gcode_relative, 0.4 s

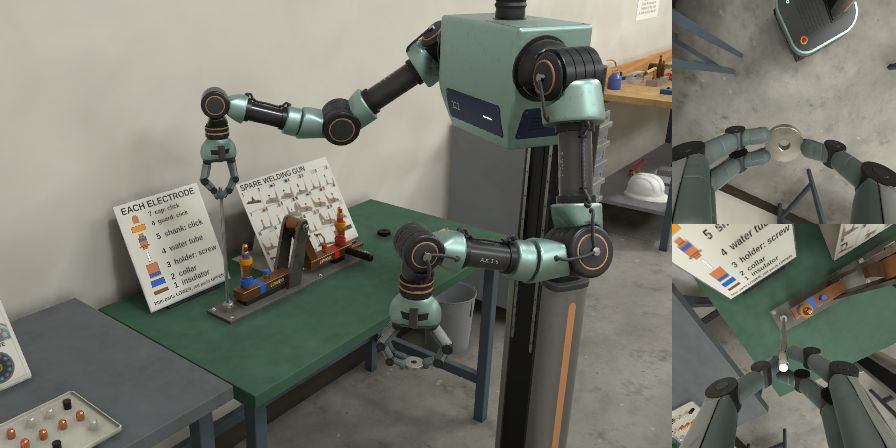R 613 -406 357, 0 1 -100, -100 -5 0, 0, tips 0 -10 145, 12 11 148, -12 -2 142. L 412 333 236, 0 0 -100, -86 51 0, 28, tips 0 25 130, 12 -21 131, -12 -20 131. Base. Camera 906 1332 940, -31 -88 -36, -94 33 -1

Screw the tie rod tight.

T1 G91 G1 X0.0 Y0.0 Z0.0 A0.0 B0.0 C0.0 S17.2
T1 M100 (thumb) 0.0 -10.1 0.4
T1 M100 (index) 0.0 6.2 -0.9
T1 M100 (middle) 0.0 14.3 4.2
T2 G91 G1 X0.0 Y0.0 Z0.0 A0.0 B0.0 C0.0 S13.4
